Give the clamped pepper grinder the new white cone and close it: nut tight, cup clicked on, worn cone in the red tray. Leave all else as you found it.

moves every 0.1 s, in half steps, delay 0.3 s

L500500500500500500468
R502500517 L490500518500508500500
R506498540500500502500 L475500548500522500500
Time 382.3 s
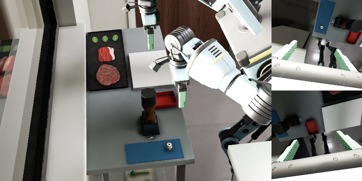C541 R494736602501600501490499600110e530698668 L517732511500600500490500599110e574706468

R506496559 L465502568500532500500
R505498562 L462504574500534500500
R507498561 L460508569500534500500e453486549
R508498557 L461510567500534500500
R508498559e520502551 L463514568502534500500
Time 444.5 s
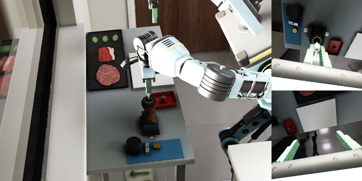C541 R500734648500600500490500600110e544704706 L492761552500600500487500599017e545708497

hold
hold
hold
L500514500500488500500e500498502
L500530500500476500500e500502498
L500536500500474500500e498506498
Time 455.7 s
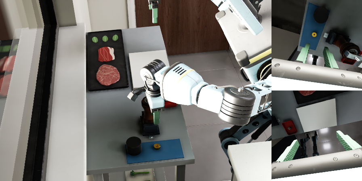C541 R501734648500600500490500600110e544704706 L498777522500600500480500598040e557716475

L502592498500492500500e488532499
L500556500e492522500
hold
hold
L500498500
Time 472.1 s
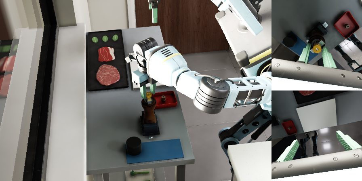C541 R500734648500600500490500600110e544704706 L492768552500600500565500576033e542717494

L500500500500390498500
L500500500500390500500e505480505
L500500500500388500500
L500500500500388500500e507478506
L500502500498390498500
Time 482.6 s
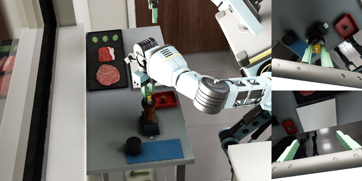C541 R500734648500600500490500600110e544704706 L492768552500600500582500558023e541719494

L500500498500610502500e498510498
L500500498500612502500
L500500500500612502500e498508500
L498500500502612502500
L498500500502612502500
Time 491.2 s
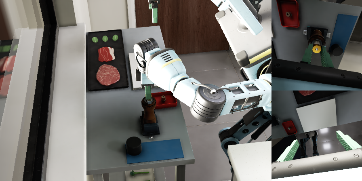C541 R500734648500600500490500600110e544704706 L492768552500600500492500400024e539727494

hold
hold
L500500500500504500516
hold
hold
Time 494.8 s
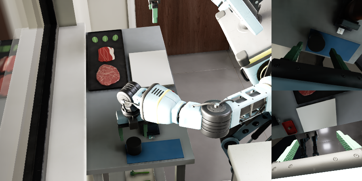C541 R501734648500600500490500600110e544704706 L476793519500600500599500517078e544735484

L500546500
L500544500
L500526500
hold
hold
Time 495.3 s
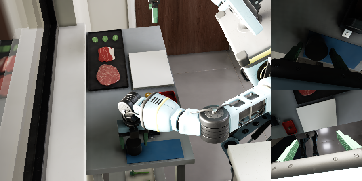C541 R500734648500600500490500600110e544704706 L476805519500600500599500517078e543742484

L500498500500500500460
L500500500500500500460
L500500500500500500460
L500500500500500500460
L500500500500500500490
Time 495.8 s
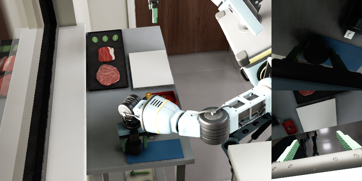C541 R500734648500600500490500600110e544704706 L476806519500600500599500517059e543742483

L500500500500500500490
L500500500500500500490
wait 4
L500486500
L500466500500498500500e500480500
L500438502500486500500e502466500
L501418504500476498500e503456503
L502406509500472500500
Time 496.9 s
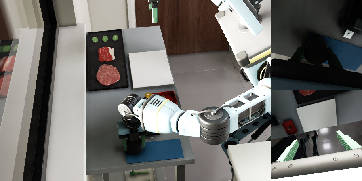C541 R500734648500600500490500600110e544704706 L476804519500600500599500517058e543742483

L503408515500470500500
L505410524500470498500
L506414530498470498500
L507418542498470500500
L511424554500470500500e494458529
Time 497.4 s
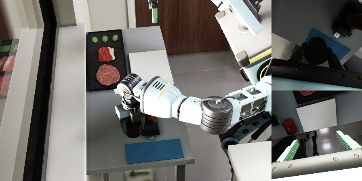C541 R501734648500600500490500600110e544704706 L477779522500600500591500542058e544729485

L515436565500470500500e493460533
L517448573500470498500e492462539
L517464581500470498500
L518478586500470500500
L519500584500472500500
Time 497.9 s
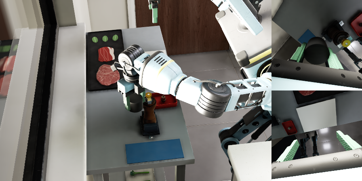C541 R501734648500600500490500600110e544704706 L479761536500600500577500564058e542720492

L517516573500474500500
L511516545500482498500
hold
L500500500502500500500
hold
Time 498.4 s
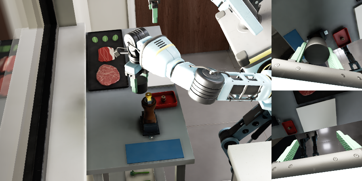C541 R500734648500600500490500600110e544704706 L484760557500600499557501582058e538716503

hold
L521502486
L541506472e525492452
L539508472
L524514483
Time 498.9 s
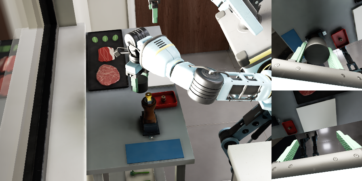C541 R500734648500600500490500600110e544704706 L485760557500600500557500582058e538716504

L511520494
L502526498500502500500
L500528500500514500500
L500526498500528500500
L500524500500536500500
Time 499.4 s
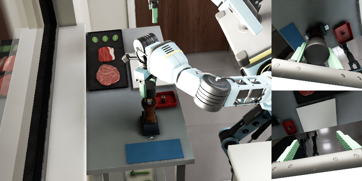C541 R500734648500600500490500600110e544704706 L492765552500600500557500582058e542717494

L500524500500538500500
L500516500500538500500
L500510500500536500500e500504498
L500506500500536500500
L500508500500534500500
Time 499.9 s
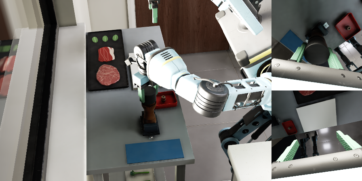C541 R500734648500600500490500600110e544704706 L492771552500600500580500560058e541722493

L500510500500522500500
hold
hold
hold
L500506500
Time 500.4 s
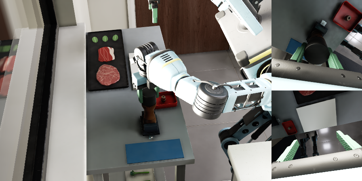C541 R500734648500600500490500600110e544704706 L492772552500600500592500540058e541723493

L500512500
L500518500
L500524500
hold
hold
hold
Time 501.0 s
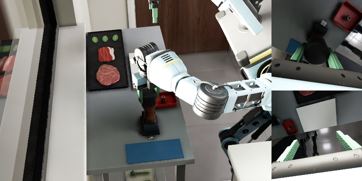C541 R501734648500600500490500600110e544704706 L492773552499600500592501540058e541723493

L500508500
L500496500
L500492500
hold
hold
L500496500
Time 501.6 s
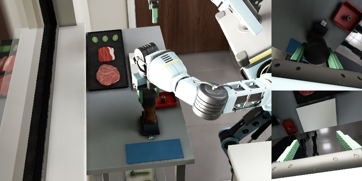C541 R500734648500600500490500600110e544704706 L492773552499600500592500540058e540724493

L500498500500500498522
hold
hold
hold
L500500498498500500530
L500482498
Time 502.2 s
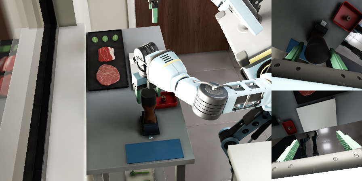C541 R501734648500600500490500600110e544704706 L492772552500600500592500540080e540724493

L500460500e505476505
L500450502e507468508
L503448503
L519440506
L534434512
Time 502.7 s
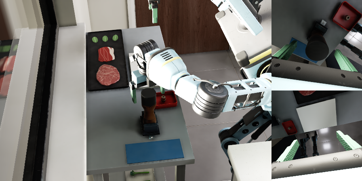C541 R500734648500600500490500600110e544704706 L492768552500600500592500540110e541721494

L542428513
L542432513
L527458510
hold
hold
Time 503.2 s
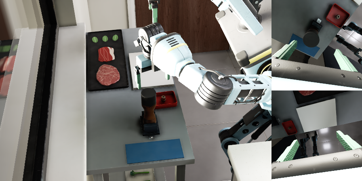C541 R500734648500600500490500600110e544704706 L498751554500600500592500540110e543713495

hold
hold
hold
hold
hold
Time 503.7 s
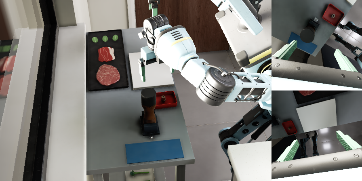C541 R500734648500600500490500600110e544704706 L501746555500600500592500540110e544710495

hold
hold
hold
hold
hold
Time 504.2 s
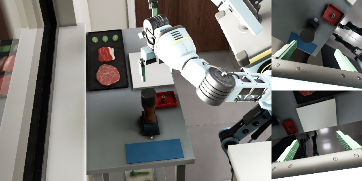C541 R500734648500600500490500600110e544704706 L501746555500600500592500540110e544710495

hold
hold
hold
hold
hold
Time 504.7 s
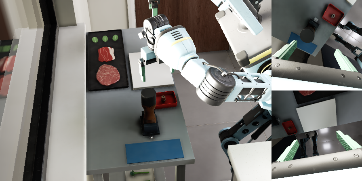C541 R500734648500600500490500600110e544704706 L501746555500600500592500540110e544710495

done
